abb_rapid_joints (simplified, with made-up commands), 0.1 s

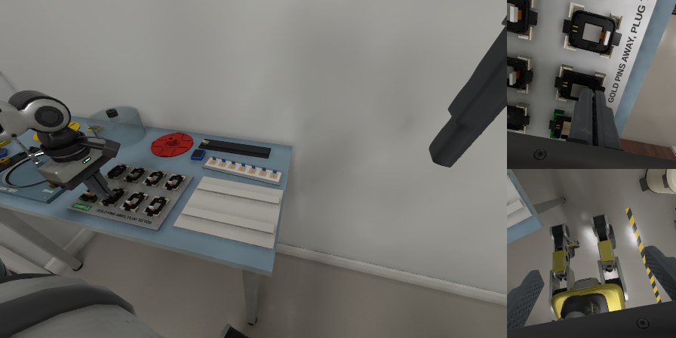R joints 140 34 -90 112 -41 100 -98, 267 -97 334, 0 0 -100, 0 -100 0, 110. L joints 74 112 -84 118 91 -79 -72, 245 496 48, 0 0 -100, -98 -20 0, 2. Torso joints 328. Base. Head 25 42. Camera 116 35 408, 67 31 -67, 42 -91 0
T_ROB_R: MoveAbsJ [139.8,34.4,-89.5,111.8,-40.6,99.8,-97.8], v10, fine, tool0;
T_ROB_R: g_MoveTo 110.0;
T_ROB_L: MoveAbsJ [73.7,111.8,-83.8,117.7,91.0,-79.3,-72.3], v10, fine, tool0;
T_ROB_L: g_MoveTo 1.8;
Set_torso [328.1];
Set_base [0.0,0.0,0.0];
Set_head [25.0,42.1];

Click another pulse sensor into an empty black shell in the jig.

T_ROB_L: MoveAbsJ [73.4,111.5,-84.2,117.5,90.8,-78.7,-72.2], v20, fine, tool0;
T_ROB_L: g_MoveTo 0.0;
Set_base [-0.2,0.0,0.0];
